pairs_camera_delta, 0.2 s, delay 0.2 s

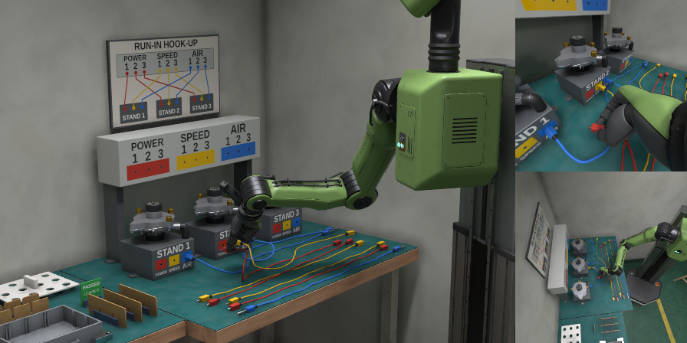R -75 199 2192, -49 83 26, 36 -7 93, 1, tips 10 36 123, 16 58 126, 6 45 63, -11 43 56. Base. Camera 733, -1 -98 -21

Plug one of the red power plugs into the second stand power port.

position x=-31 y=+6 z=-70 rotation rx=-0.9 ry=-24.9 rz=-5.2 grip=-1 thumb thumb_x=+6 thumb_y=+15 thumb_z=-5 index index_x=+2 index_y=-14 index_z=-5 middle middle_x=+0 middle_y=+0 middle_z=+0 ring ring_x=+0 ring_y=+0 ring_z=+0 | base forward=+0 left=+0 turn_left=+0.0
